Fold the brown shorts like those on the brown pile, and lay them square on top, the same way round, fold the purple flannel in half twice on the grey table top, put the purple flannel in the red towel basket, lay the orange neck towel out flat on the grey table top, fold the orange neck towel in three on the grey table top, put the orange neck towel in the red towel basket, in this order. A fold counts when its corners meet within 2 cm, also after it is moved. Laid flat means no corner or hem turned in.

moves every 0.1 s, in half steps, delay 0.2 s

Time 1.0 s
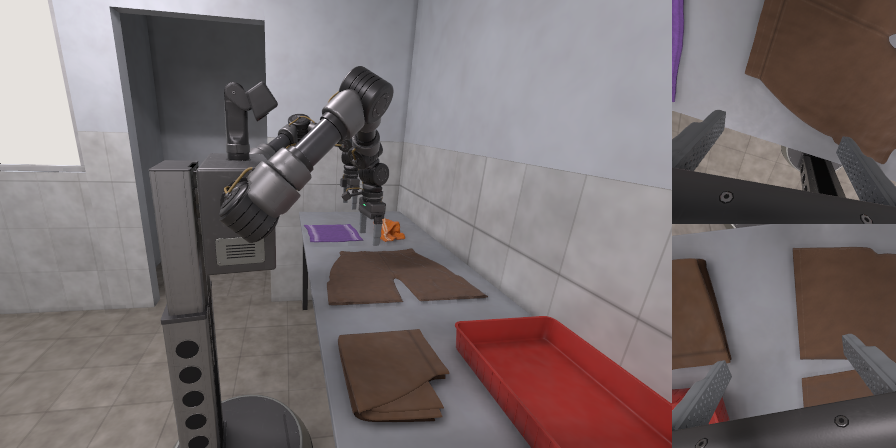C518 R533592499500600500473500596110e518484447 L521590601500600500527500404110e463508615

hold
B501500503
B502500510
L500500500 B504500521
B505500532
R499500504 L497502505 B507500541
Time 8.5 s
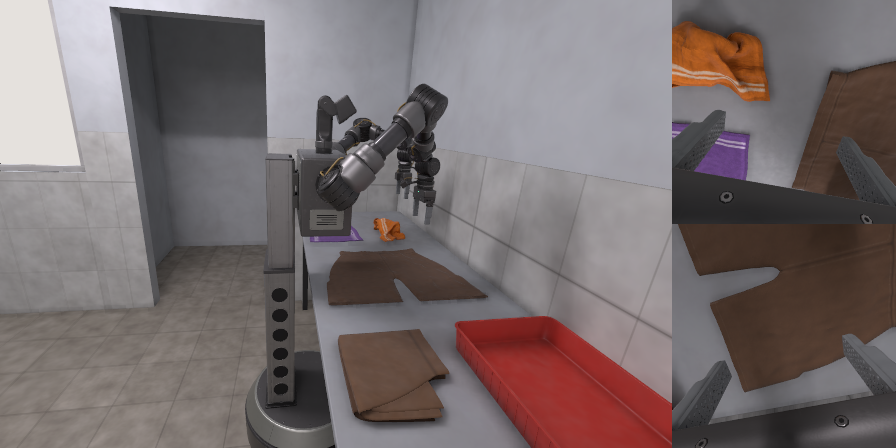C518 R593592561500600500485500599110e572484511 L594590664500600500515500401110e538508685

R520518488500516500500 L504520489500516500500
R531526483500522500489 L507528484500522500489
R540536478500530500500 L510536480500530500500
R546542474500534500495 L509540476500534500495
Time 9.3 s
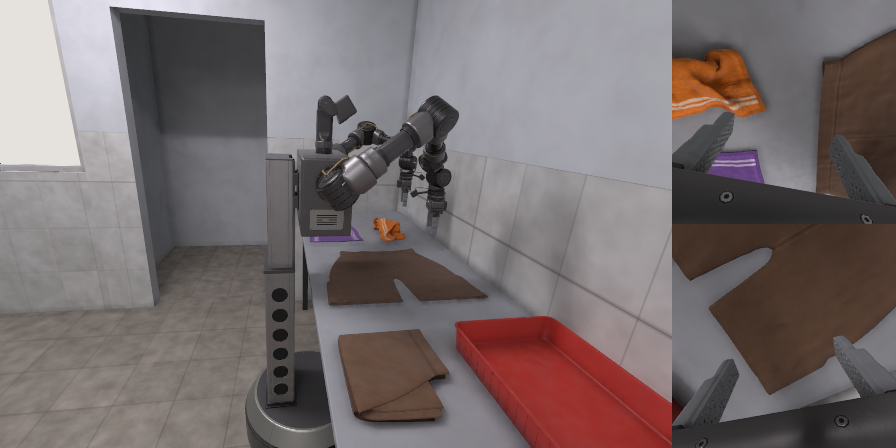C518 R604602555499600500514500599088e580493508 L596601659500600500485500401088e543512684

R548542474500536498500e536554476 L509542476500536500500
R548542474500536498495e537560472 L509542476500536500495e523534493
R546542474500536500500e530556478 L509542476500536498500
R548544474500536500494e527554482 L511544475500536498494
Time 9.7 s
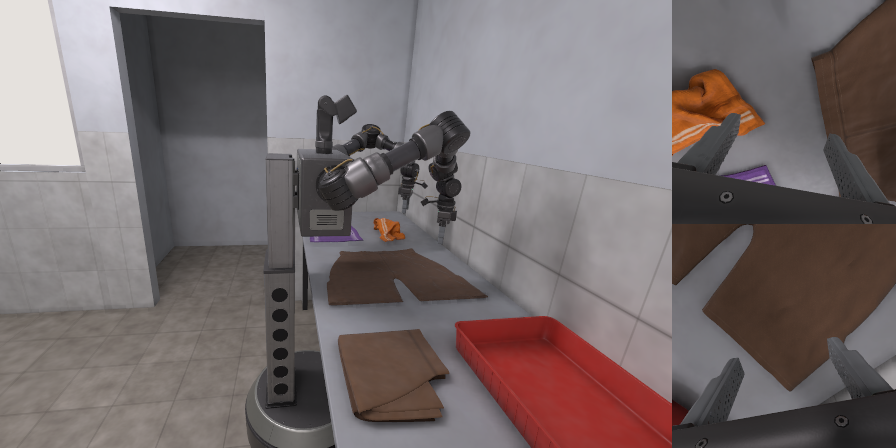C518 R614610550500600500538500593078e588504503 L598609654499600500462500407078e548515681

R548542476500534500500e525556483 L511544475500536500500
R548542474500536498495e525558483 L509544476500536500495e526530487
R546542474500536498500 L509542476500534500500
R548542474500536498494 L509542476500536500494
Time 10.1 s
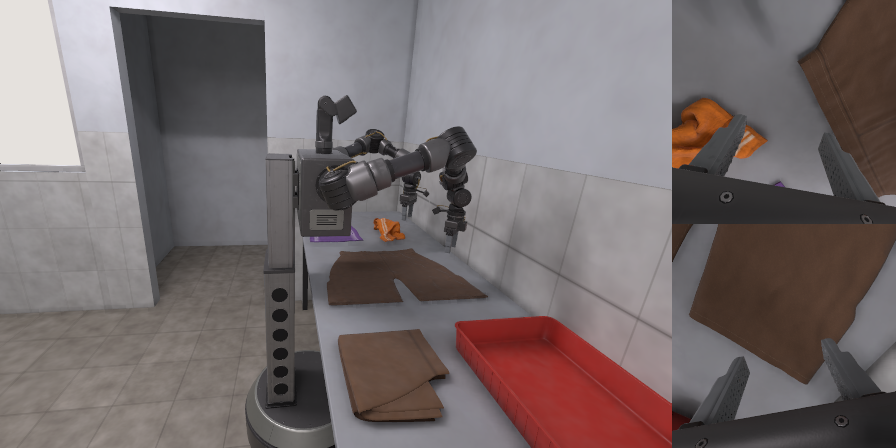C518 R623619545499600500559500581067e594515499 L601618649500600500441500419067e553521679

R548542476500534500500e514552491 L509544476500536500500
R548542474500536500495e515558493 L509544476500536500495
R548542474500536500500e514562491 L511544475500534500500e521532483
R548542474500536498495e511560496 L509542476500534500495e520540488
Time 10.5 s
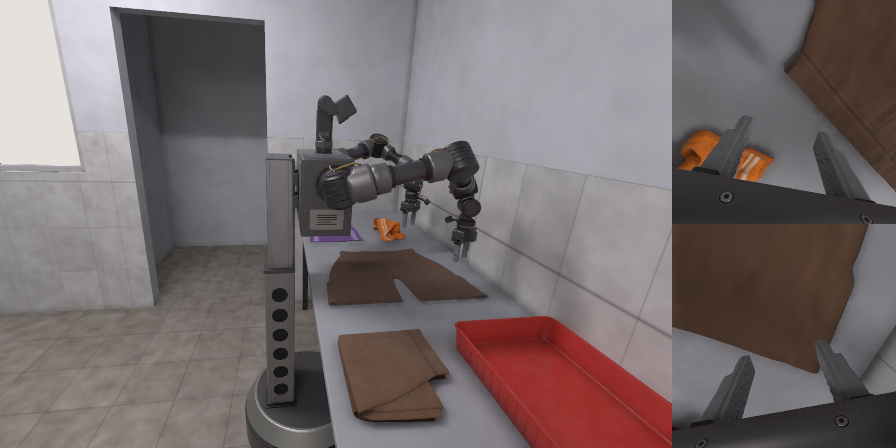C518 R632627540500600500576500565056e598525497 L602626644500600500423500436056e558527676

R548542476500534498500e509556502 L509542476500536498500
R548544476500536498494e506550509 L509544476500536498494
R546542476500536500500 L510544478500536500500
R546542474500536500500 L509542476500534500500
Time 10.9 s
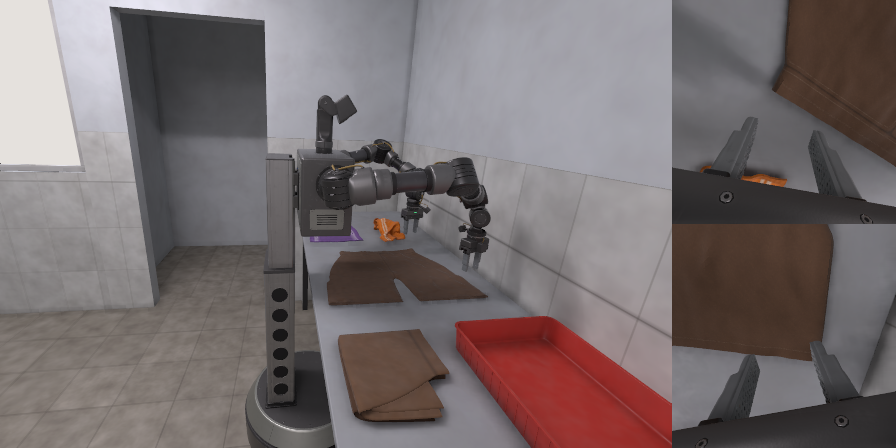C518 R642635535500600500590500544045e600537497 L605635640500600500410500456045e562534672

R544538477500532500500e501562524 L510538478500532500500
R537532480500526498495e499556525 L508534480500528500495
R525524485500520498500 L505526487500520500500
R519512492500512498500 L504512491500512498500
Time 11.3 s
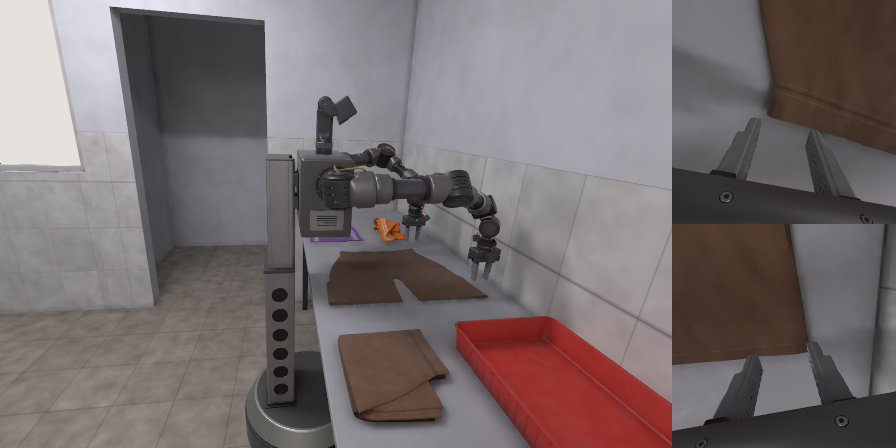C518 R650643531499600500597501523040e600548501 L606643635500600500403500477040e566539668

R507510494500506500500 L499510496500506500500
hold
hold
R500500500
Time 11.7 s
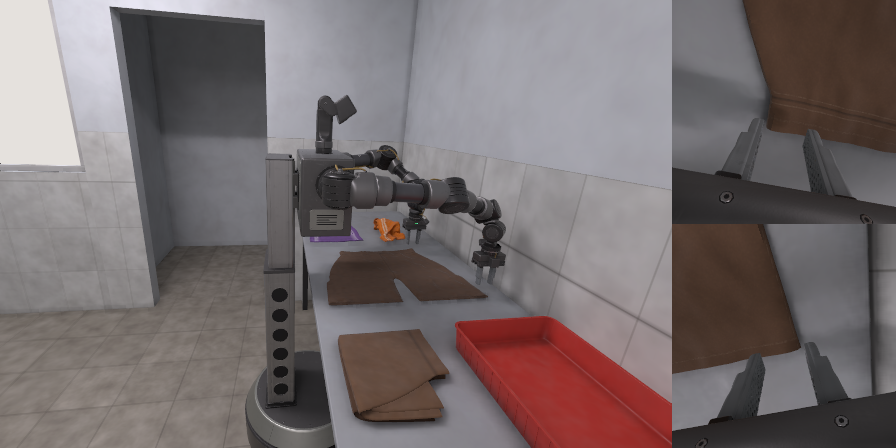C518 R654646529500600500599500515040e600554505 L607646634500600500401500485040e568541665

hold
R500506500 L500506500
R500520500 L500518500
R500534500 L502534500e502536502
R502546502 L504546501e503550504
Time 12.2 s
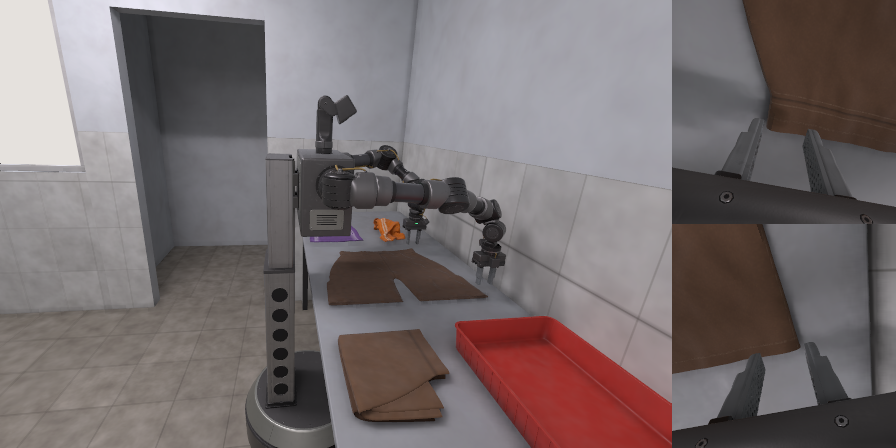C518 R654646529500600500599500515040e599554505 L607646634500600500401500485040e568541665

R502546502 L502548502e504546499
R500540500 L502540502
R500528500 L500528498
R500522498 L500520498
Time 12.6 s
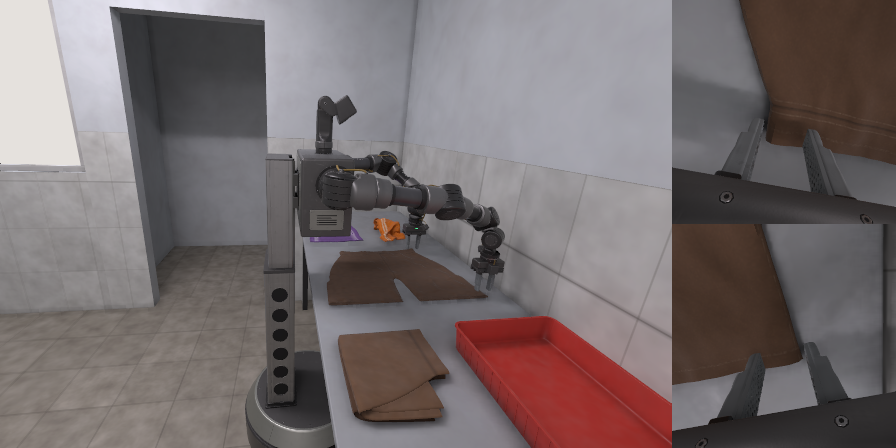C518 R654654529500600500599500515040e598561509 L608654634499600500401500485040e569549665

R500516500 L500514498
R500510502 L500508500
L500504500
hold
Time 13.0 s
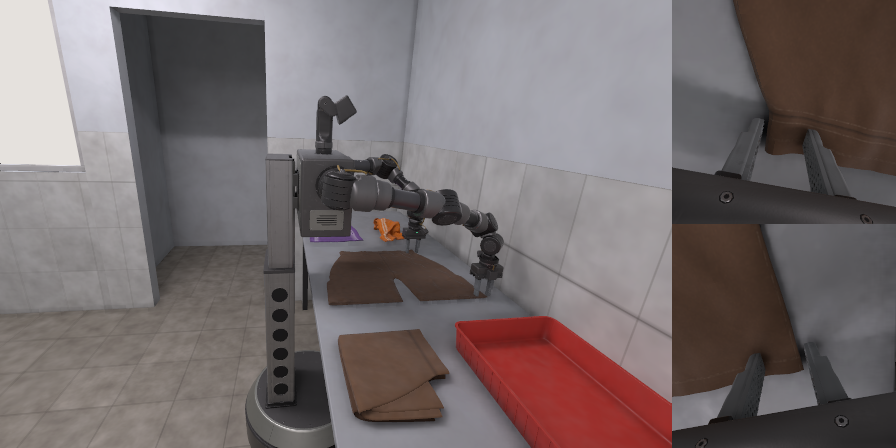C518 R654659529500600500599500515040e597566511 L608659634500600500401500485040e569552664

hold
R498504498500500500493 L498502500500500500493
R496504499500500500487 L496502501500500500487
R496502499 L496502501
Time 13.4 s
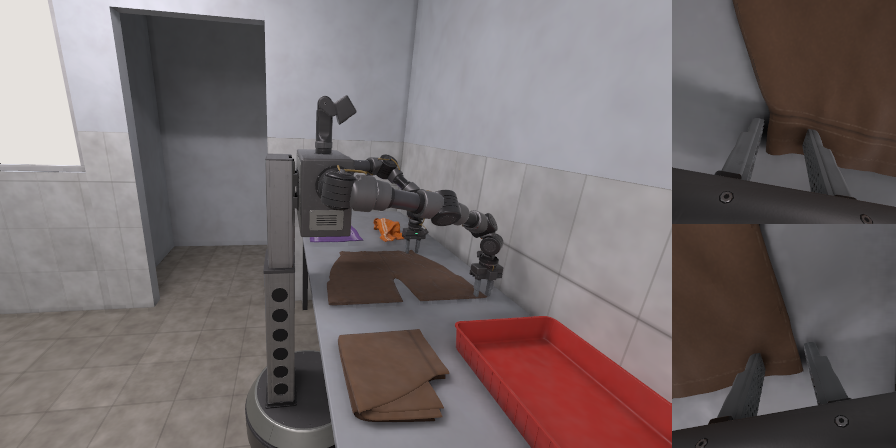C518 R654659529500600500599500515040e597566511 L608659634500600500401500485040e569552664

R498504498500500498492 L498504500500500498492
R496504499 L496504499
R494504499500500500492 L496504499500500500493
R494504499 L494504499
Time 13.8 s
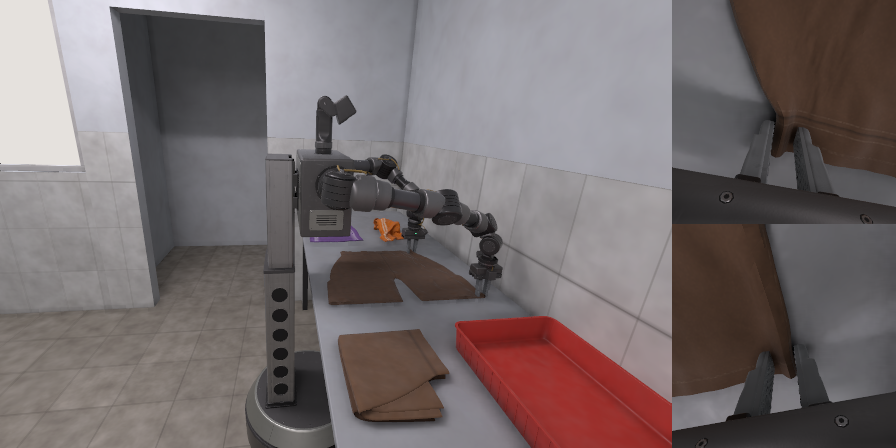C518 R653659529500600500599500515020e597565509 L607659634500600500401500485020e569552664

R496504499500500500495 L496504501500500500495
R496504499 L494504499
R496504499500500500495
R496504499 L494504501
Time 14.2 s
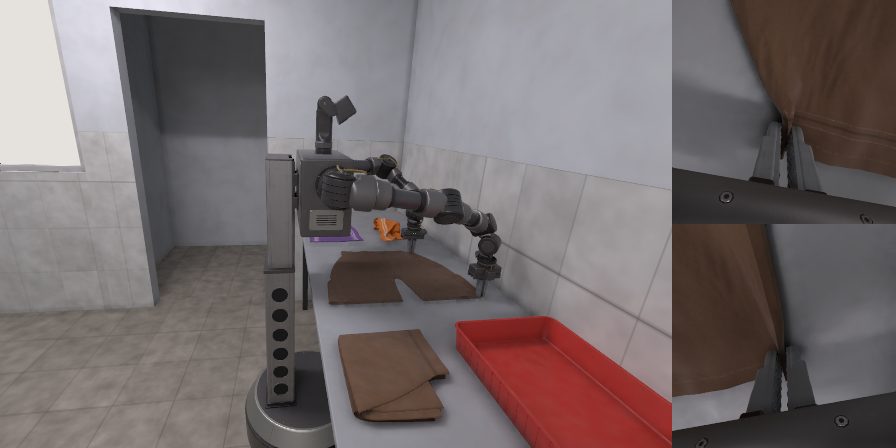C518 R652659529500600500599500515007e598564507 L606659633500600500401500485008e568552665

R496504499 L494504501
R496504499 L494504501
hold
hold
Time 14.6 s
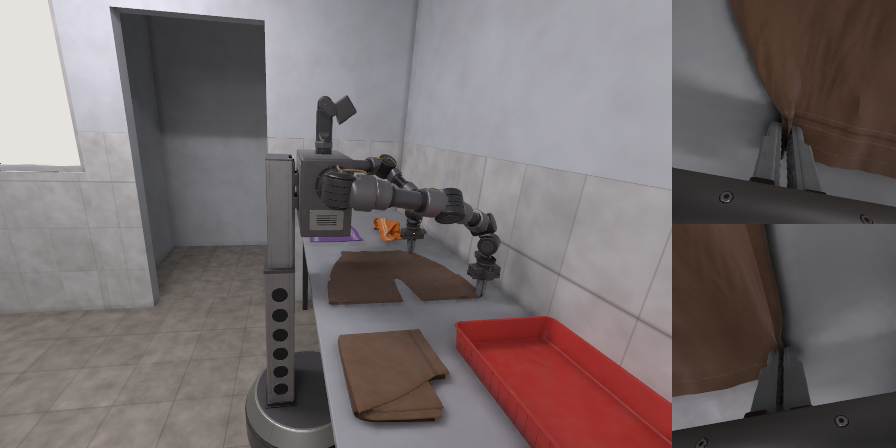C518 R651659529501600500599499515002e599563506 L605659633500600500401500485008e568552665

R498504498 L498504500500500502495
hold
hold
L498506500500500500500
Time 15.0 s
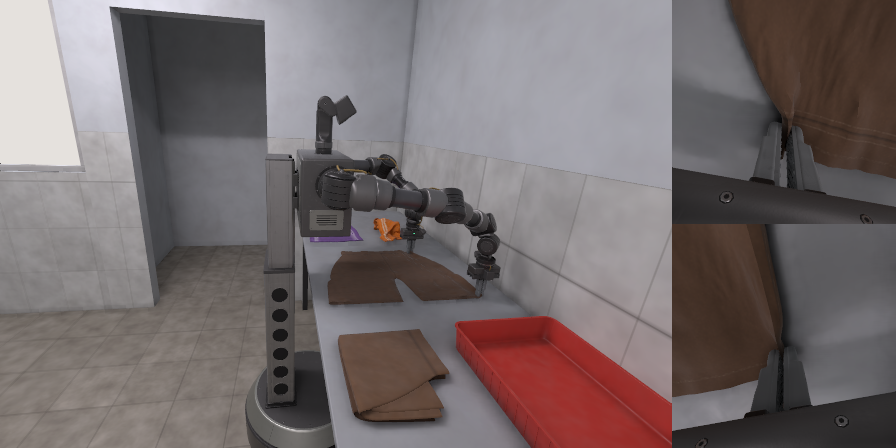C518 R651659529501600500599500515002e599563505 L605659633500600500401500485005e568552665

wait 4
R498498498 L496502501
R493490497 L496498501
R487476496 L496490501
R481460496 L494480501
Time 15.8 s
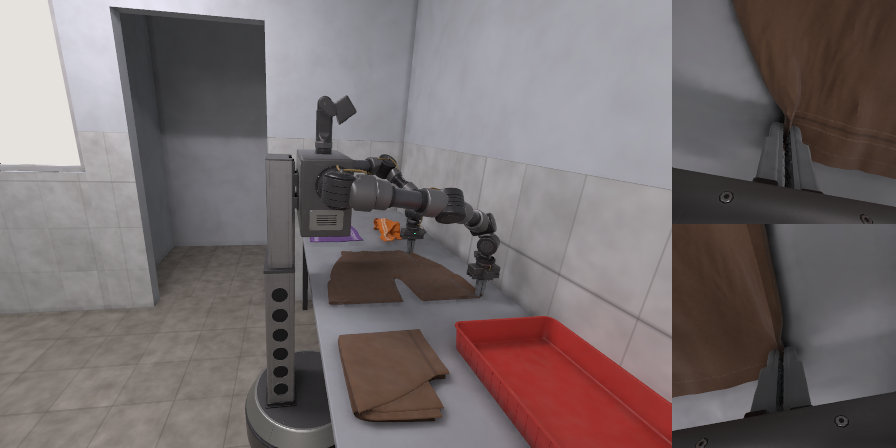C518 R651659529500600500599500515002e599563505 L605659633500600500401500485004e568552665

R474448495 L492472502
R468444494 L492470500
R462446493 L492470500
R460448494 L494472499
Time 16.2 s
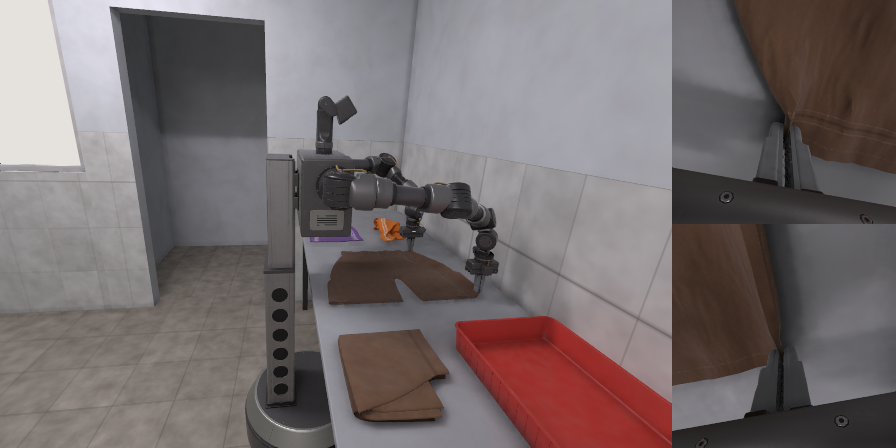C518 R648652528501600500599499515002e601555497 L604656633500600500401500485004e567550667

R460452492 L492474500
R456454495 L491476498
R452458493 L489476498
R450460494 L489476498e496480503
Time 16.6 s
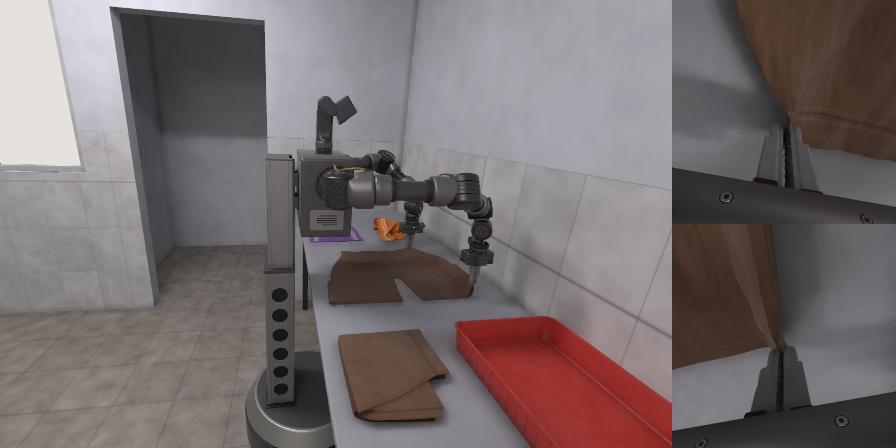C518 R640642527501600500599499515002e601546487 L603650633500600500401500485004e566546668

R447462492 L490478500e496478503
R445464491 L490478500
R443466491 L487480498
R441468491 L487482498
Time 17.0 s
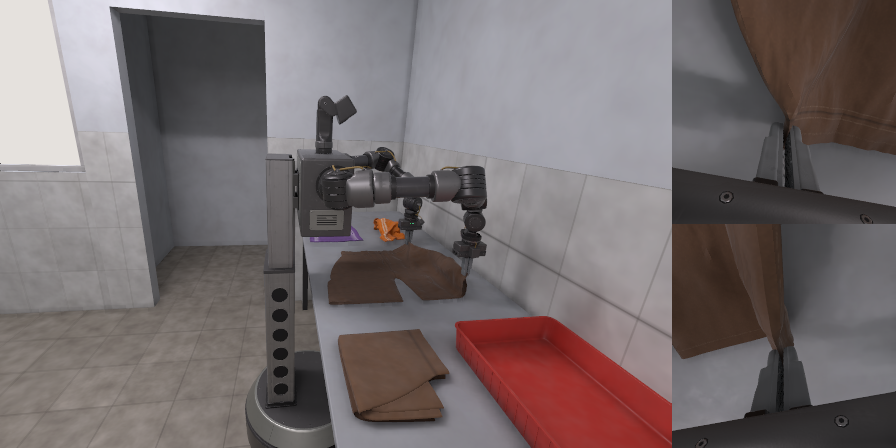C518 R631634526501600500599499515002e600540479 L601646633500600500401500485004e565543670

R444472493 L489484498
R449476492 L492486500
R462486493 L494490499
R475492497 L496494499
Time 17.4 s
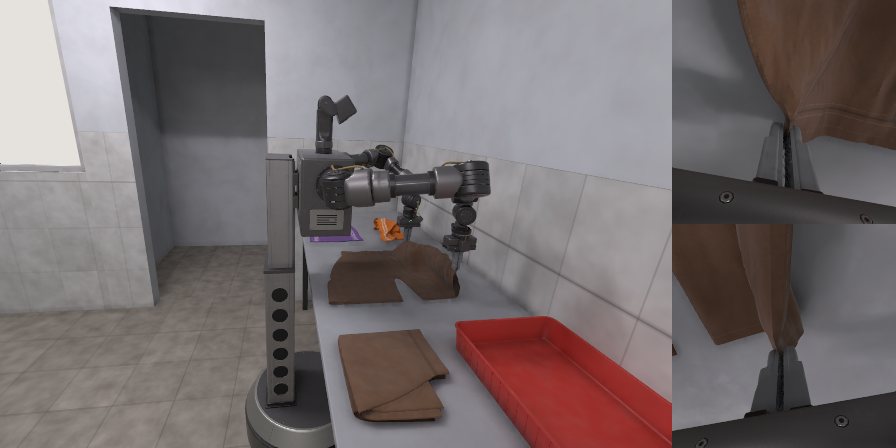C518 R620628524501600500599499515002e599535472 L599642632500600500401500485004e564540671

R487496498
L498500500
hold
hold
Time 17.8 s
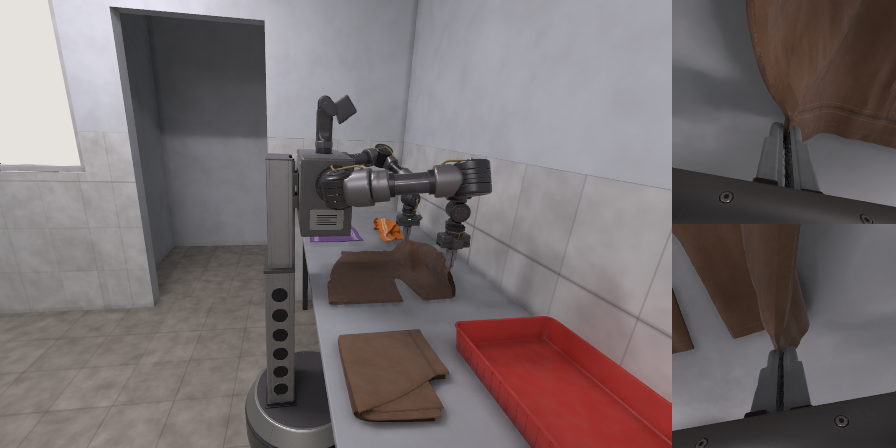C518 R614626523500600500599500515002e598534470 L598641632500600500401500485004e564539671

hold
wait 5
B494500500
B482500500
B469500500
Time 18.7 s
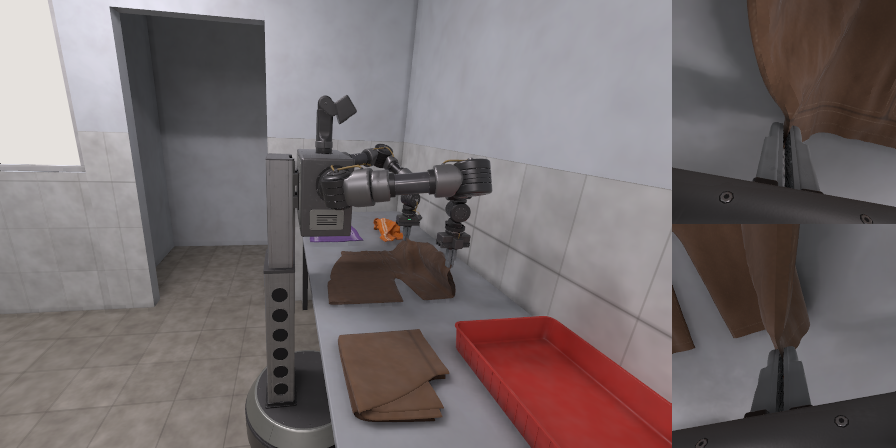C518 R614626523500600500599500515002e598534470 L598641632500600500401500485004e564539671

B458500501
B449500501
B441500501
B436500500
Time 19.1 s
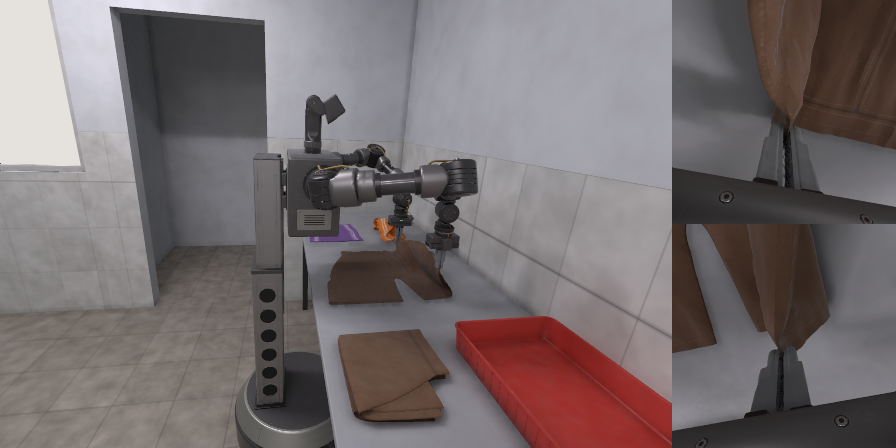C518 R600626521500600500599500515002e587534468 L584641630499600500401499485004e552539670

B434500500
B435500501
B437500501
B443500501
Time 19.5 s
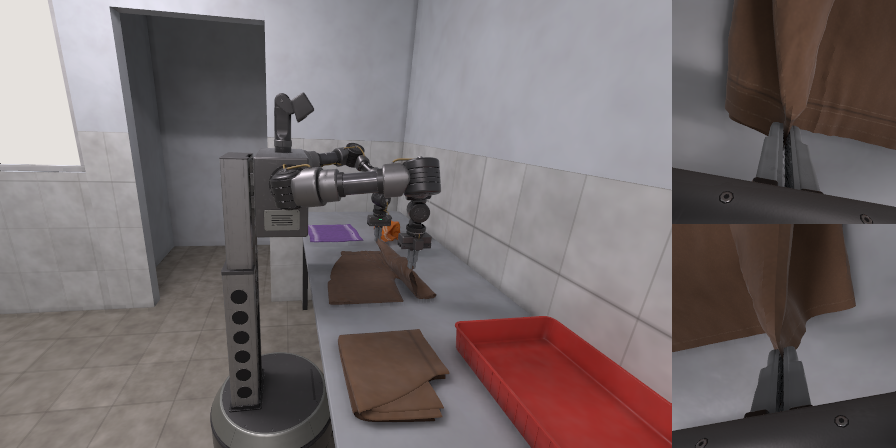C518 R573626517500600500599500515002e561534464 L557641626500600500401500485004e526539666

B451500500
B461500500
B474500500
B487500500
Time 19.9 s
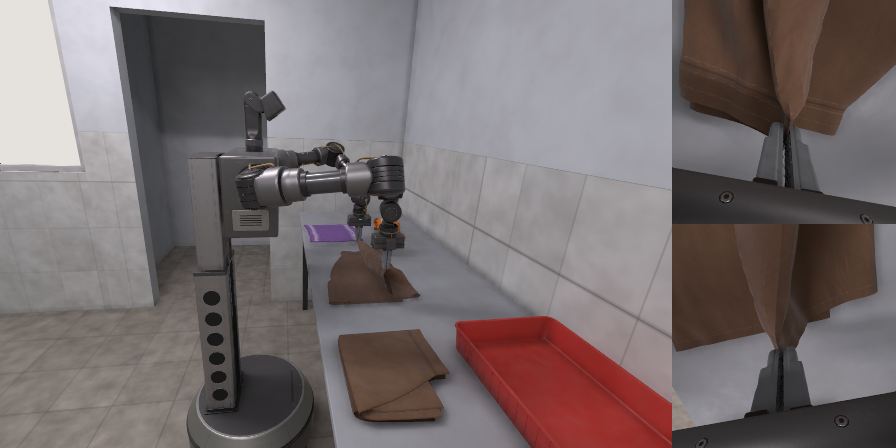C518 R550625514501600500599499515002e537534460 L533641623500600500401500485004e502539662

R506504501500500502500
hold
hold
hold
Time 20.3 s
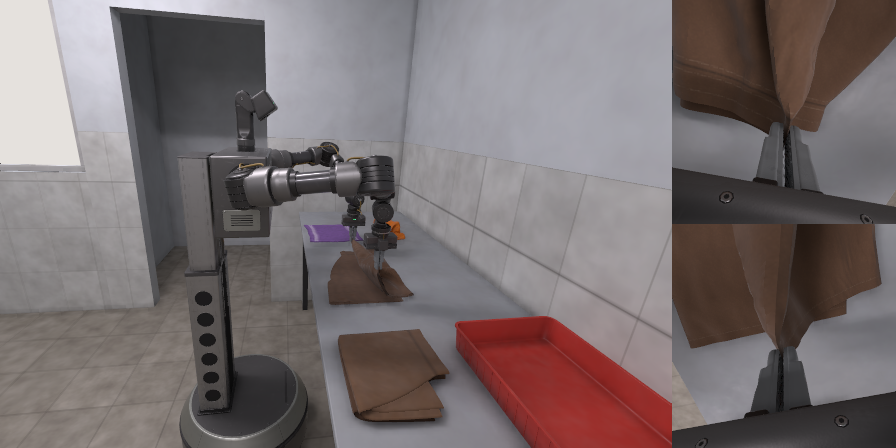C518 R546626513500600500599500515002e530534459 L529641622500600500401500485004e494539661

hold
hold
hold
hold
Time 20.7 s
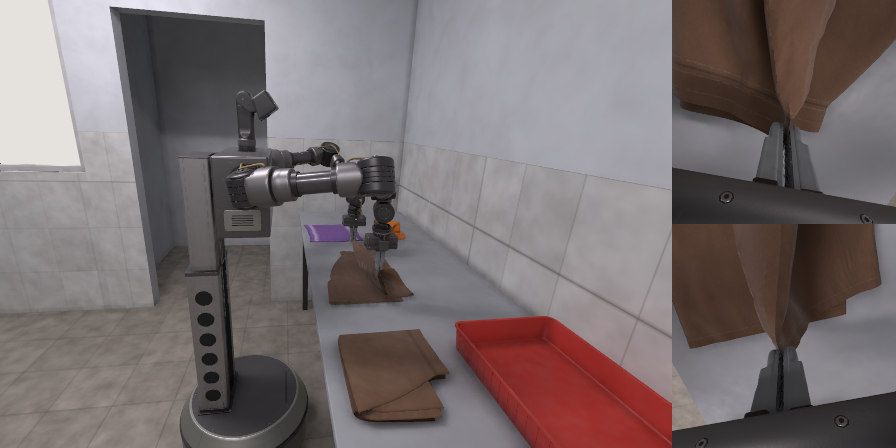C518 R546626513500600500599500515002e530534459 L529641622500600500401500485004e495539661

hold
hold
R494500499502500498500 L498498500502500498500
R487504498501500496500 L498500500501500494500
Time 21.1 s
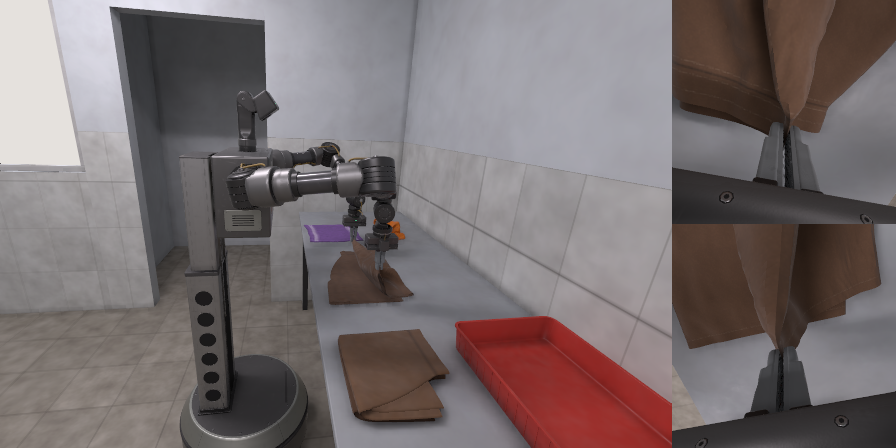C518 R546626513500600500599500515002e530534459 L529641622500600500401500485004e495539661

R475508497503500493500 L498502498502500487500
R464512495504500491500 L496502499502500481500
R456518495505500487500 L494504499503500477500
R452522493507500484500 L492506502505500473500
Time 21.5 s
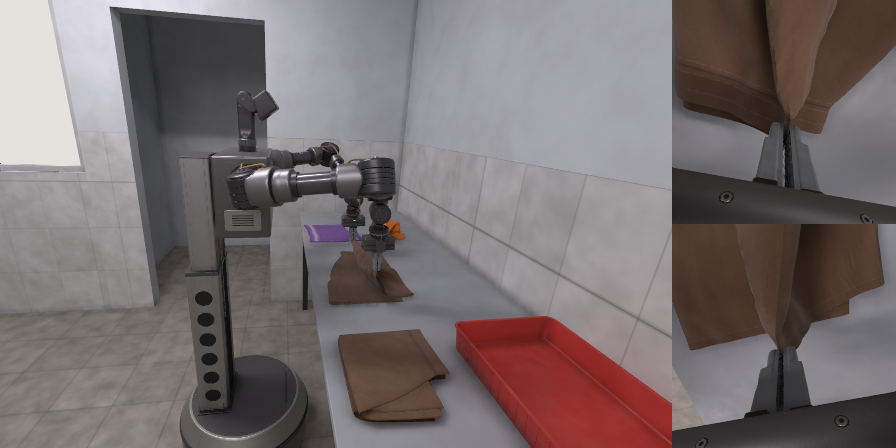C518 R543627512503600501599497515002e530534458 L529641622505600501401505485004e494539662

R449526492507500484500 L492510500505500473500
R449528492509500484500 L494510499504500471500
R452530493507500484500 L494510499502500471500
R454530495507502484500 L494510499504500471500
